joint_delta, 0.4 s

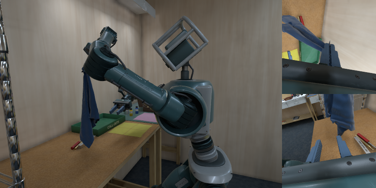R joints 78 69 -83 120 -40 31 -61, 426 -101 186, 21 93 -31, 98 -22 1, 40. L joints 124 23 -77 88 -96 92 -37, 513 47 441, 69 -13 -71, 69 -17 70, 2. Torso joints 349. Base. Camera 56 818 434, 22 -97 -14, -98 -22 -2

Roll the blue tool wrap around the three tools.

R500500500500500500501500 L489474489439483482468503 B474508495
